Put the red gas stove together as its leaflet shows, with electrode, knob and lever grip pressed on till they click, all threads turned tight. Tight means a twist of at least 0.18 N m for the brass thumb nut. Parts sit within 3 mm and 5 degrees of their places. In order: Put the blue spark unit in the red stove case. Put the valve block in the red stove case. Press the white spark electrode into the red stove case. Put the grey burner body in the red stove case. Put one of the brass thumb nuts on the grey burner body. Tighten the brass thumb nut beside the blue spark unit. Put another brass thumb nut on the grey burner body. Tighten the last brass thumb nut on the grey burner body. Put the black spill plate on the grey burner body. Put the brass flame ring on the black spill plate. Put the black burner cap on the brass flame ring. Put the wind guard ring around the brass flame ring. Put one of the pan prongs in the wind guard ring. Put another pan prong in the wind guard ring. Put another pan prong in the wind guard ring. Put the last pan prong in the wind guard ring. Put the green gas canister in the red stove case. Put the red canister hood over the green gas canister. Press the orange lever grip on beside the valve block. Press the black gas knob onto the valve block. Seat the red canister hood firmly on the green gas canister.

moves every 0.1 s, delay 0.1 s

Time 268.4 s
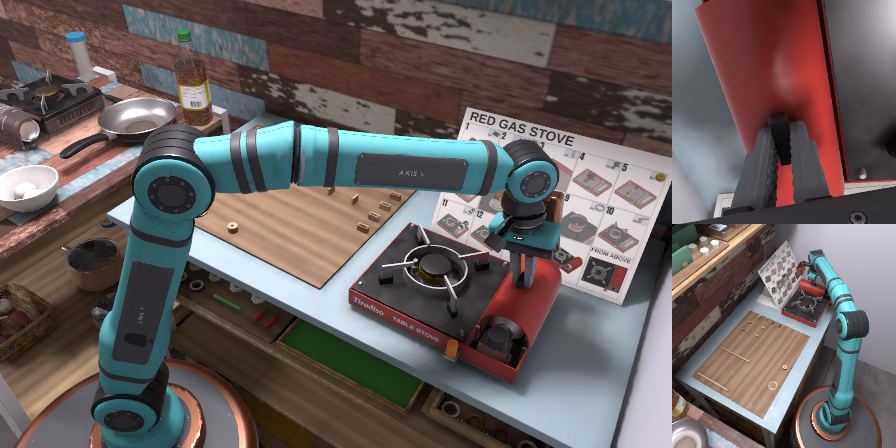C539 R587682430516598490419519555011

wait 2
R498493500
R499488500500500501500
R500485499503500505500
R502486498506500510500
R503488497509500513500
R503490497509500513500
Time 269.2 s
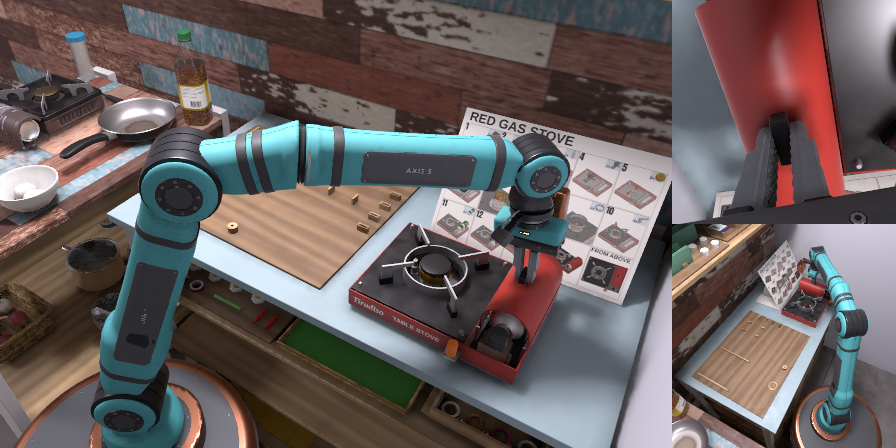C539 R588678430510599494418512556011

R501492498506500509500
hold
hold
hold
hold
hold
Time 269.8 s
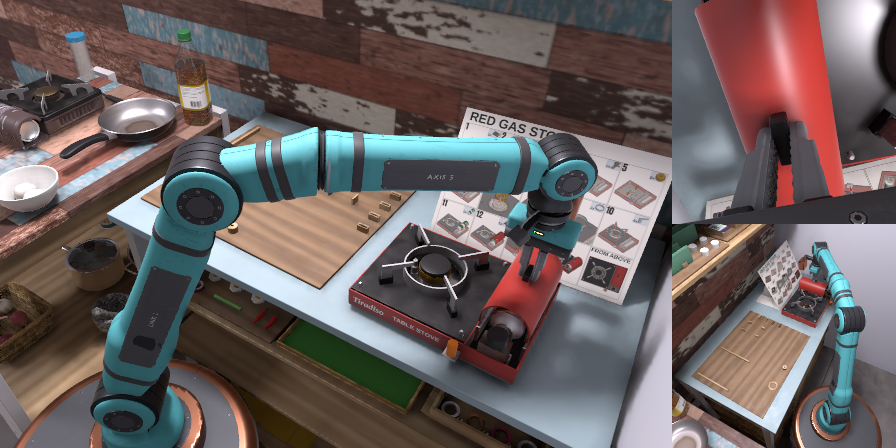C539 R588676429500600500417500556011

R499500501499500498500
R498501502498500496500
R497502502497500494500
R496503502496500494500
R497504501
R498505501
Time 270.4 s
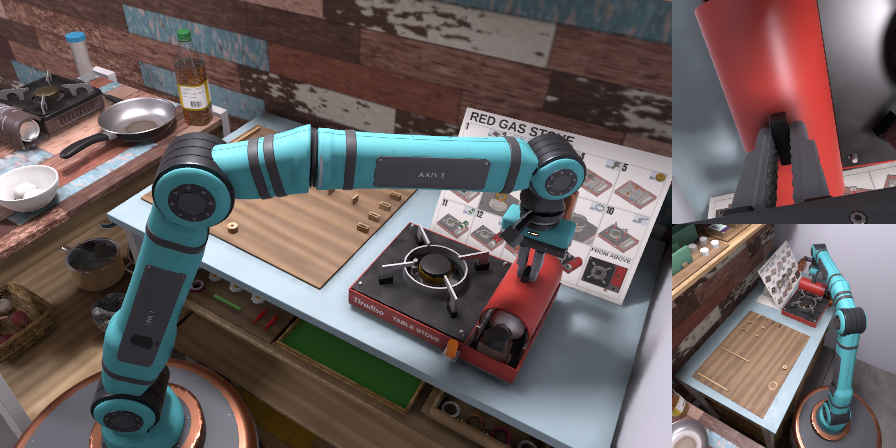C539 R588678430506600497417506556011

R498504501
R497501501
R498501500502500502500
R500502499503500504500
R502505498504500506500
